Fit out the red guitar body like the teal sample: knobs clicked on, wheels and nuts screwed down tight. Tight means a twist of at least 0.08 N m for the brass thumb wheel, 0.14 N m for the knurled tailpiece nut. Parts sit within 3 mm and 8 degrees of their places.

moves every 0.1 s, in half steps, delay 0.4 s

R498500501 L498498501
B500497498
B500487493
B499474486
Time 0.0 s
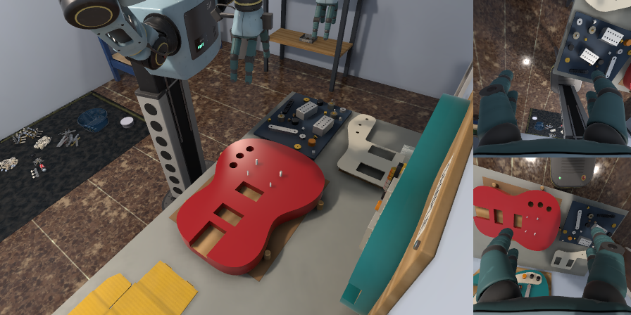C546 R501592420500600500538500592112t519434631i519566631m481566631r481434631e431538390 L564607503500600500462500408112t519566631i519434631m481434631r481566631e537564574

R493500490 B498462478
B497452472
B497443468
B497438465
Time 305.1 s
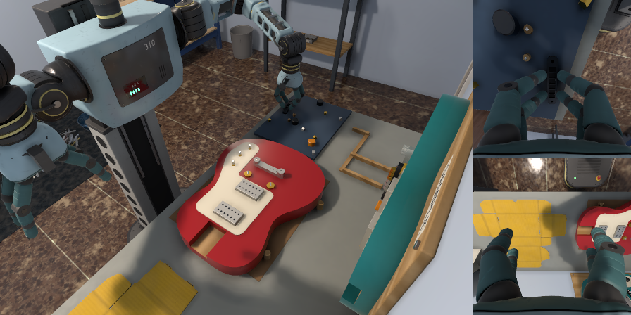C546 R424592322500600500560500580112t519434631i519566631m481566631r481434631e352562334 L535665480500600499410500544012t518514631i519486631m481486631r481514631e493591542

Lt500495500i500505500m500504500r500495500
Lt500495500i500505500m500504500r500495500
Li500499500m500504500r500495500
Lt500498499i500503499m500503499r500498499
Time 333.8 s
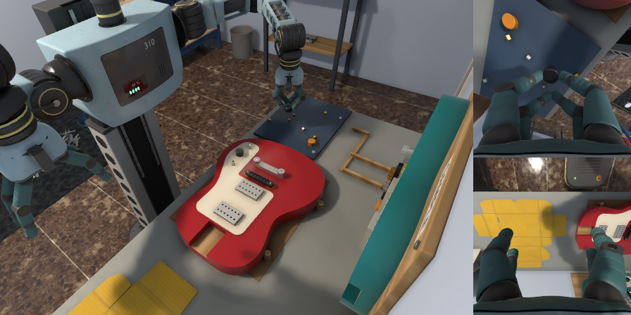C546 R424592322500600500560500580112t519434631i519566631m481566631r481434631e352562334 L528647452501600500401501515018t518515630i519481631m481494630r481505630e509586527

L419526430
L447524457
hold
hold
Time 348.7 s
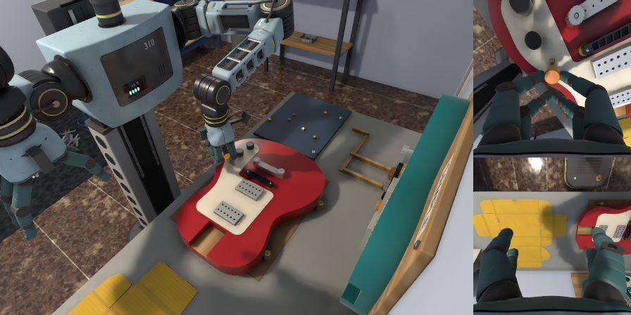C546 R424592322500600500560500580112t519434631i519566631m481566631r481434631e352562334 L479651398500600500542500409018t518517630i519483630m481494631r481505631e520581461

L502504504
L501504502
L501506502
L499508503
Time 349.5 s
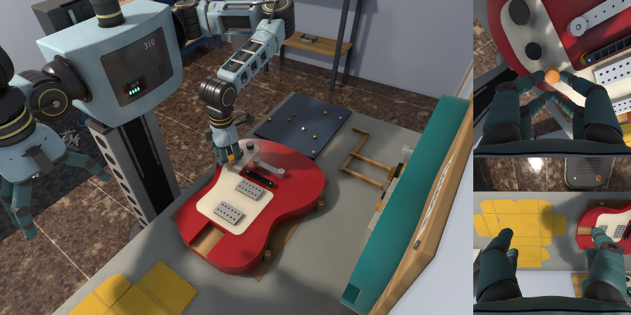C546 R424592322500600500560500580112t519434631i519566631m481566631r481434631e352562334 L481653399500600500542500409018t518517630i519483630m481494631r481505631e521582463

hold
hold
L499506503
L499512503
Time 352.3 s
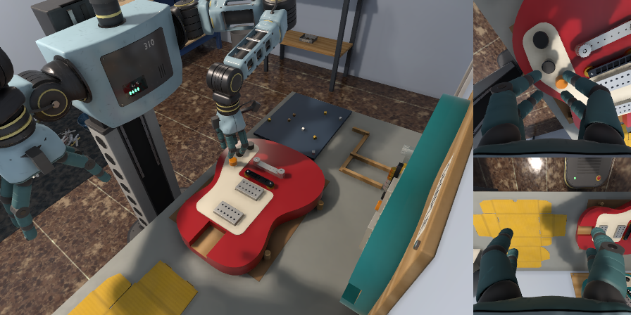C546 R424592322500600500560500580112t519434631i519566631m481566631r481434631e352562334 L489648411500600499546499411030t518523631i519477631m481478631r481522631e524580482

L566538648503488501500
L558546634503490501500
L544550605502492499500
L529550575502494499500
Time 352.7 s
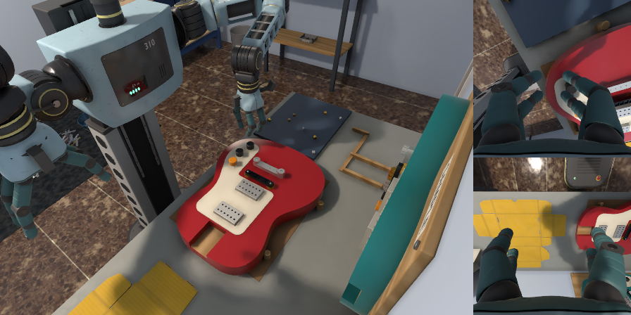C546 R424592322500600500560500580112t519434631i519566631m481566631r481434631e352562334 L500649432499600498551499414030t518523631i519477631m481478631r481522631e521582506

L516540543
L507526521
hold
hold
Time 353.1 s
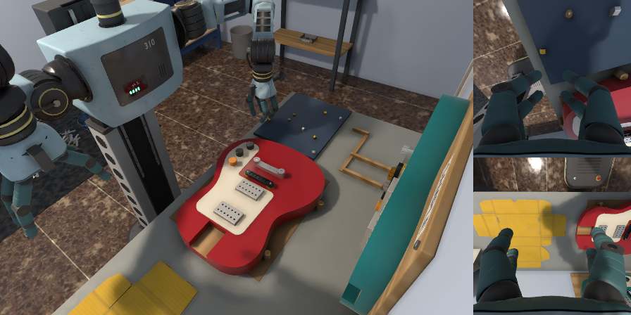C546 R424592322500600500560500580112t519434631i519566631m481566631r481434631e352562334 L511657455498600498557499418030t518523631i519477631m481478631r481522631e505588532

hold
hold
hold
hold
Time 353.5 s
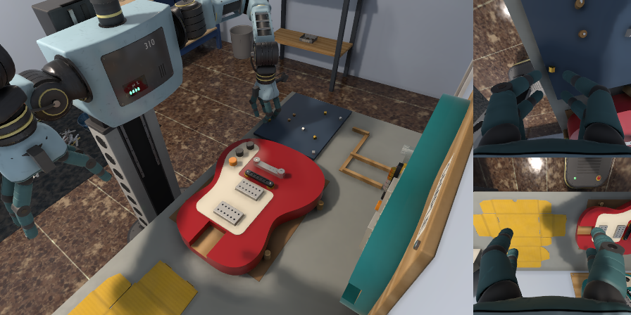C546 R424592322500600500560500580112t519434631i519566631m481566631r481434631e352562334 L512661459498600499558500418030t518523631i519477631m481478631r481522631e503589533

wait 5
L497510499500504500500t500495500i500504501m500504500r500496500
L496522500500508500500
L496532500500510500500i500504500
L496534502t500494498i500508498m500508498r500492498
L498524501500504500500t500500499i500501500m500501500r500499500
Lt500501500
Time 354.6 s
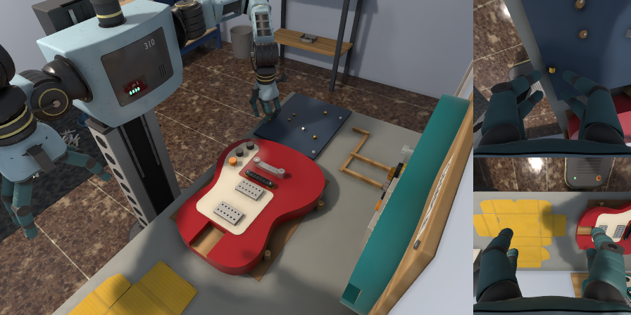C546 R424592322500600500560500580112t519434631i519566631m481566631r481434631e352562334 L512662459498600499557500418026t518520632i519479631m481479631r481521631e504589533

L498504501
hold
hold
Lt500496500i500505500m500505500r500495500
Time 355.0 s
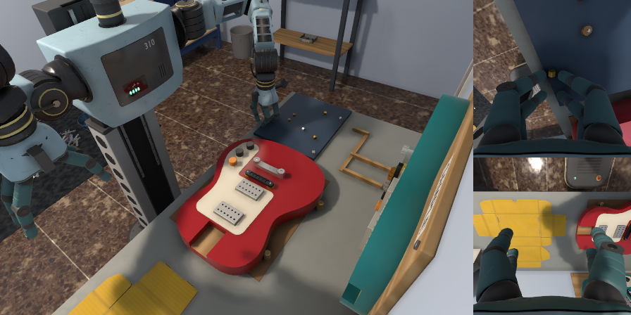C546 R424592322500600500560500580112t519434631i519566631m481566631r481434631e352562334 L512667458498600499554500416017t518517630i519484631m481484630r481516630e505589532

hold
Lt500496500i500505500m500505500r500495500
Lt501500500i500501500m500501500r500499500
Lt500498500i500504499m500504499r500496499
Lt500498499i500505498
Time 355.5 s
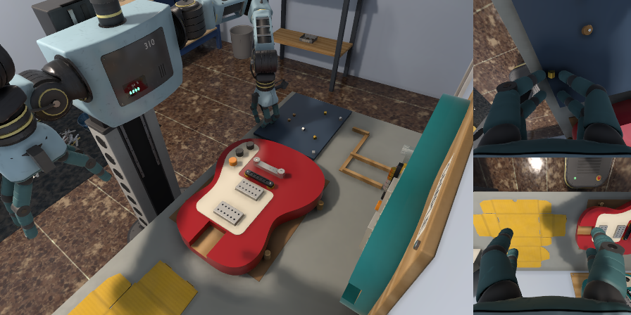C546 R424592322500600500560500580112t519434631i519566631m481566631r481434631e352562334 L512667458499600499553500415014t518515631i519485631m481485631r481514631e505589532

L499496503
L500486500
L500470496500502500500
L498450490500504500500t500499500
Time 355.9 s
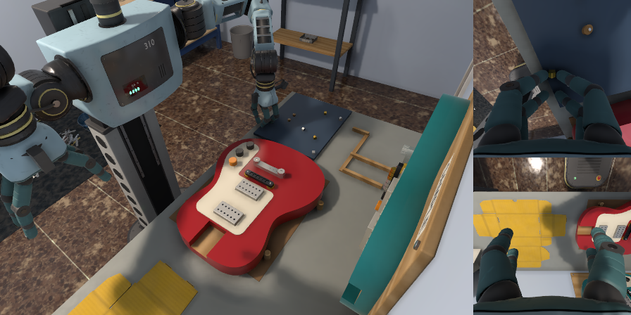C546 R424592322500600500560500580112t519434631i519566631m481566631r481434631e352562334 L511667458498600499553500415010t519513630i519487631m481489630r481511630e505589532

L495438467500516500500t500498500i500502500
L489432433498532501500e549478445
L485438396499550503500m500501500r500499500e573464400
L483446366500562504500i500503499e587460366
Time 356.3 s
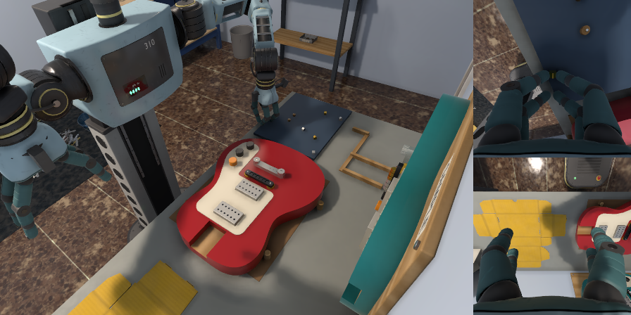C546 R424592322500600500560500580112t519434631i519566631m481566631r481434631e352562334 L512664458498600499553500415008t519513630i519489630m481490630r481509630e505589532

L484456351500568504500e581462341
L480466344498572505500t500498500m500501500r500499500e565468334
L480474342498574505500
L481482339498574505500
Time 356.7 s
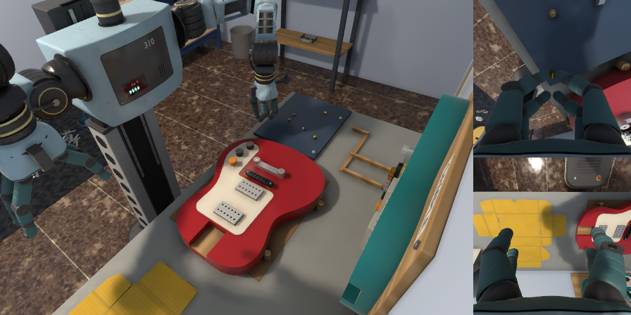C546 R424592322500600500560500580112t519434631i519566631m481566631r481434631e352562334 L510654447497600499537500407008t519512630i519488631m481491630r481509630e511586525

L483488338498576505500t500497499i500504499m500501500r500499500
L485494338498576505500
L486502346497572503500
L487508358497564503500
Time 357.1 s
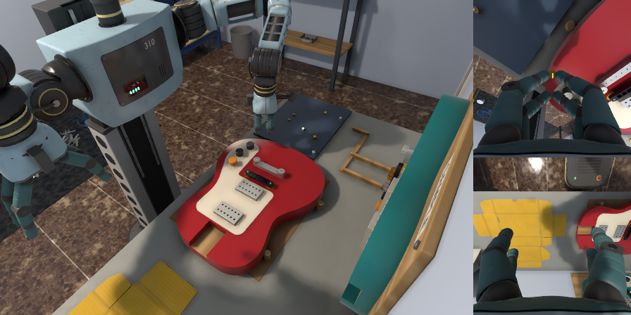C546 R424592322500600500560500580112t519434631i519566631m481566631r481434631e352562334 L508649420495600502493502400007t519512631i519489631m481492630r481508630e524580493

L489516385497552503500
L494524418498538501500
L498524453498524501500
L500518478
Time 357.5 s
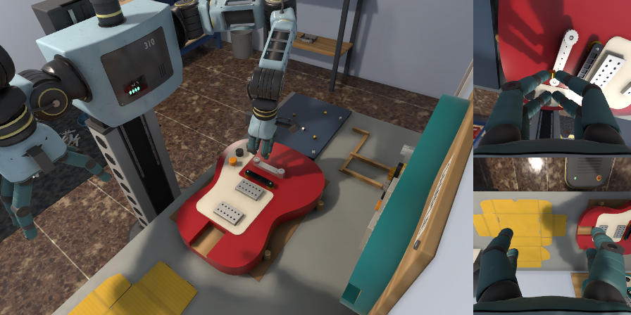C546 R424592322500600500560500580112t519434631i519566631m481566631r481434631e352562334 L506648397493600505459502409007t519512631i519489631m481492630r481508630e523581472

hold
hold
L501500502497500499500
hold
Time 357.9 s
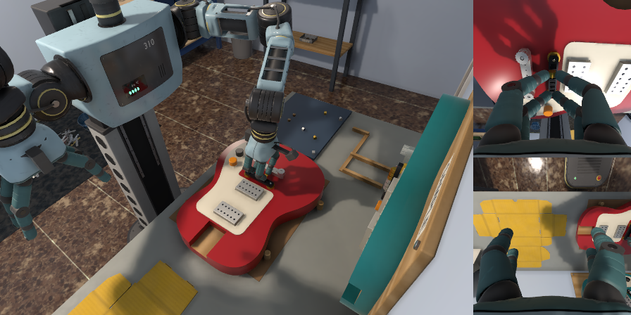C546 R424592322500600500560500580112t519434631i519566631m481566631r481434631e352562334 L504652383493600506440501420007t519512631i519489631m481492630r481508630e518584455

hold
hold
hold
hold
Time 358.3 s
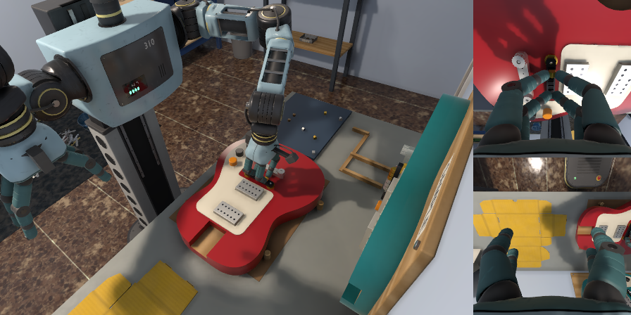C546 R424592322500600500560500580112t519434631i519566631m481566631r481434631e352562334 L505652383493600506440500420007t519512631i519489631m481492630r481508630e518584455

L500500504
hold
L500500506
hold
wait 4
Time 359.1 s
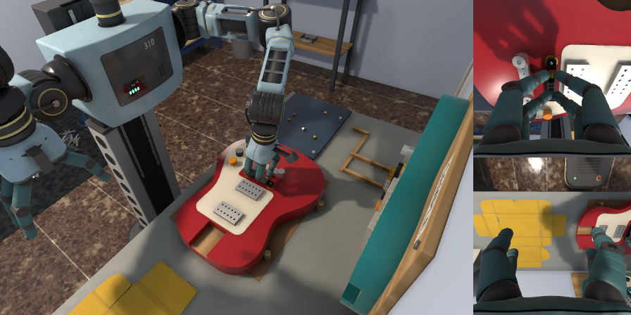C546 R424592322500600500560500580112t519434631i519566631m481566631r481434631e352562334 L505652383493600505440500420007t519512631i519489631m481492630r481508630e518584456

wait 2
L499500503500502500500
L499504503
L499506503
L499508503
L499508503
L499510503
hold
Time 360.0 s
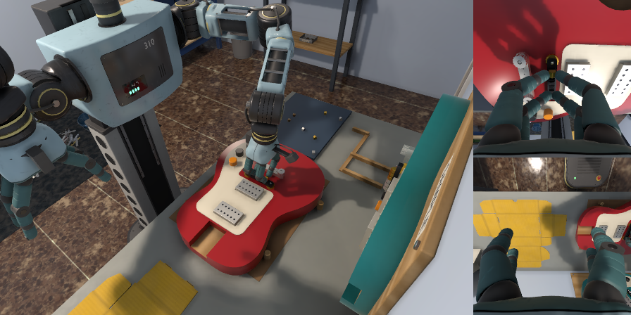C546 R424592322500600500560500580112t519434631i519566631m481566631r481434631e352562334 L505652383493600505439500420007t519512631i519489631m481492630r481508630e518585456

L501506502
hold
hold
L499500503
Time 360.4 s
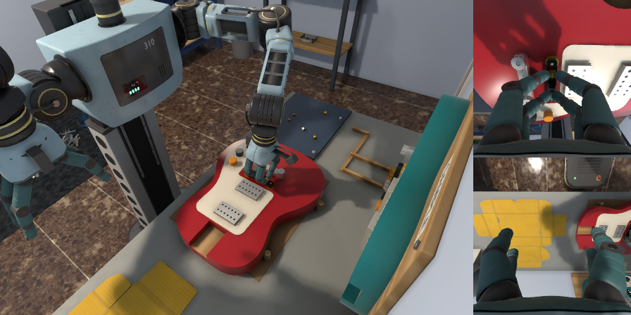C546 R424592322500600500560500580112t519434631i519566631m481566631r481434631e352562334 L505654383493600505439500421007t519512631i519489631m481492630r481508630e518585455

hold
hold
Lt500498500i500502500
Lt500499500i500499500
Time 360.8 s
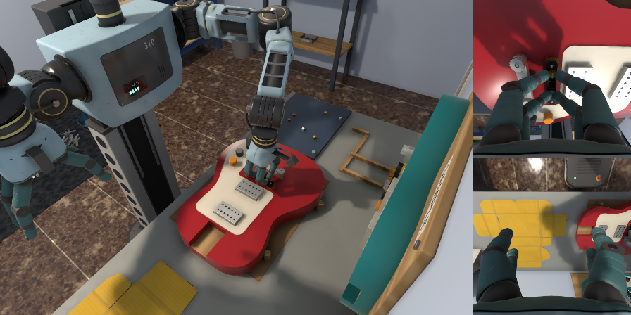C546 R424592322500600500560500580112t519434631i519566631m481566631r481434631e352562334 L505655383493600505439500421007t519512631i519489631m481492630r481508630e518586455

Lt500502500i500498500m500498500r500502500
Lt500505500i500496500m500495500r500505500
hold
Li500497500m500494501r500506501
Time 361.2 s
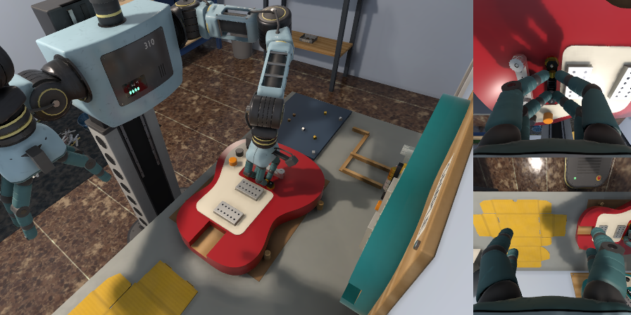C546 R424592322500600500560500580112t519434631i519566631m481566631r481434631e352562334 L505655383493600505439500421007t519512631i519488631m481492630r481508630e518586455

hold
Lr500504501
L499494503m500498500
L499484503
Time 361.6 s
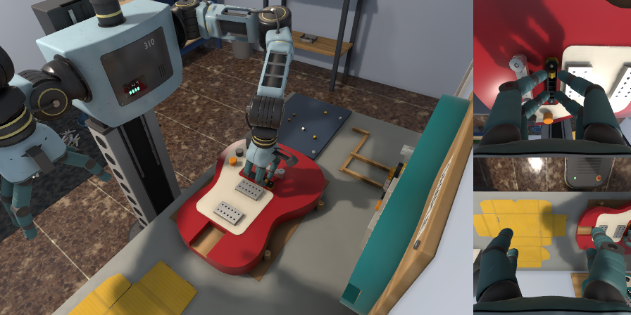C546 R424592322500600500560500580112t519434631i519566631m481566631r481434631e352562334 L505655383493600505439500421015t519516631i519485631m481488630r481512630e518586455

L505472511
L515460526500496500500m500499500
L534458555499492498500
L558464588499486498500e528474588
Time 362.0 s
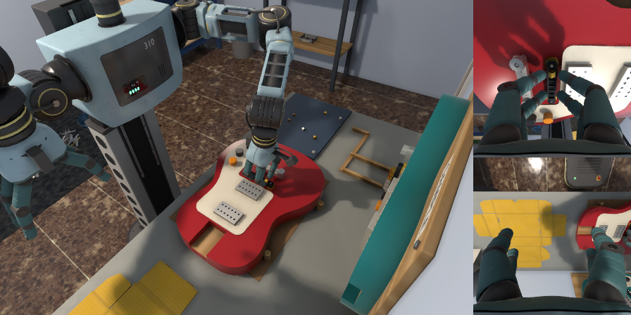C546 R424592322500600500560500580112t519434631i519566631m481566631r481434631e352562334 L505654383493600505439500421017t519517631i519483631m481484631r481516631e518585455

L578474619499482498500
L590486638499478498500
L596494648499476498500
L598500652499474498500
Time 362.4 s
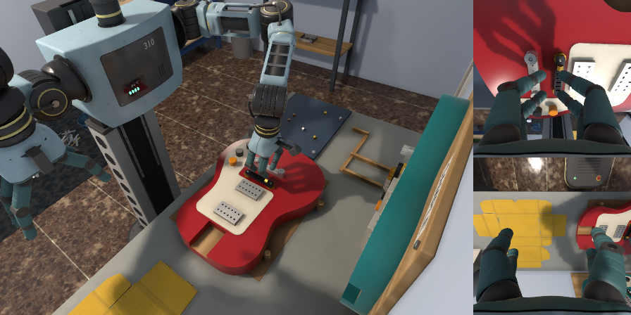C546 R424592322500600500560500580112t519434631i519566631m481566631r481434631e352562334 L508649388494600505441500419017t519517631i519483631m481484631r481516631e520583459

L598506652501476497500
L599512654501476497500
L599516654500476496500e471506623
L599520654500474496500
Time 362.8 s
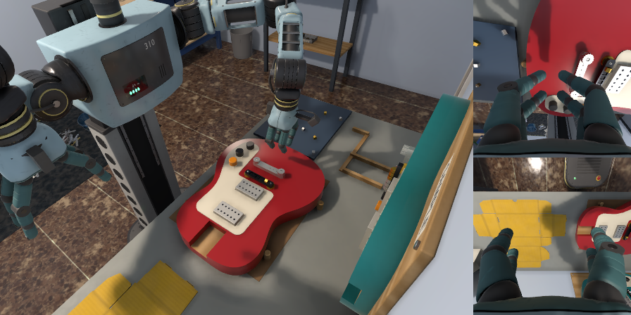C546 R424592322500600500560500580112t519434631i519566631m481566631r481434631e352562334 L522646408494600503451499413017t519517631i519483631m481484631r481516631e524581480

L598524652500474496500
L597530650500476496500
L594536643500478496500
L585542631501478497500
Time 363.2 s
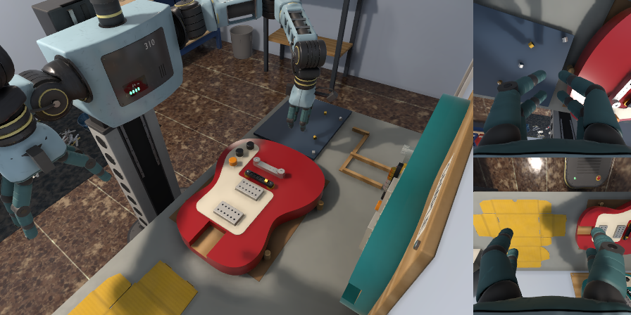C546 R424592322500600500560500580112t519434631i519566631m481566631r481434631e352562334 L538648432495600501463499407017t519517631i519483631m481483631r481516631e522582503

L569548608501482497500
L549548577501488497500
L528540547
L514524522501496497500
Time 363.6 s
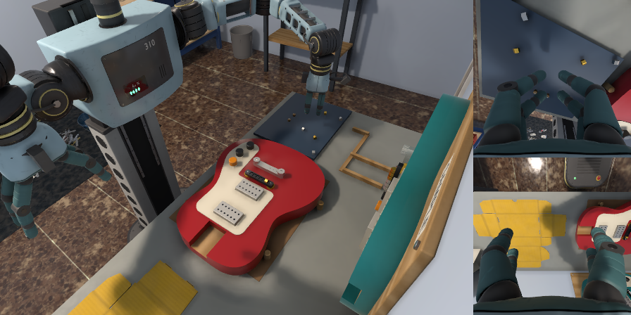C546 R424592322500600500560500580112t519434631i519566631m481566631r481434631e352562334 L555654457497600500477499403017t519517631i519483631m481483631r481516631e514586520

hold
hold
hold
hold
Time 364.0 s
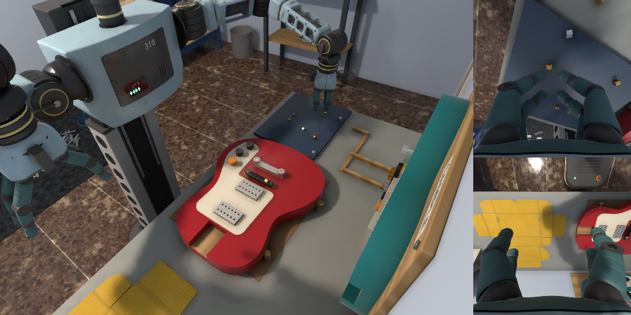C546 R424592322500600500560500580112t519434631i519566631m481566631r481434631e352562334 L561660467498600500482499402017t519517631i519483631m481483631r481516631e512587523

hold
hold
L497498499
hold
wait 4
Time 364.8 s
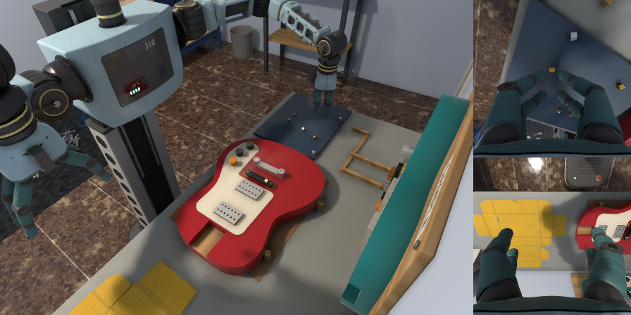C546 R424592322500600500560500580112t519434631i519566631m481566631r481434631e352562334 L561661467498600500483500401017t519517631i519483631m481483631r481516631e512587523

hold
L498506501t500501500i500499500m500498500r500502500
L498512501500498500500
L498522501t500501500m500499500
L498528501502496499500
L498530501
L498524501
L498516501
